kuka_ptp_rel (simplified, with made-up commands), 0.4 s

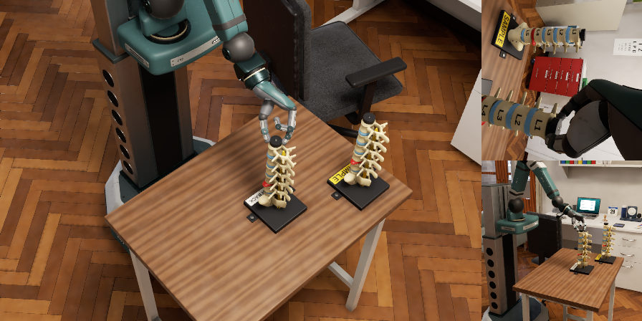R joints 4 11 135 -23 -60, 568 -53 1029, 47 -55 -69, 76 65 0, 13, tips 15 27 124, 16 66 125, 6 44 73. Torso joints 649. Base. Camera 1252 -777 2183, -47 42 -78, 66 75 0

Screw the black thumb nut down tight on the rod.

PTP_REL {A1 0.34, A2 -0.18, A3 -1.88, A4 4.58, A5 3.96}
GRIP(0.0)
SET_thumb({thumb_x 1.1, thumb_y 7.6, thumb_z -4.6})
SET_index({index_x 1.2, index_y -7.0, index_z -4.5})
SET_middle({middle_x 0.1, middle_y 0.2, middle_z -2.4})
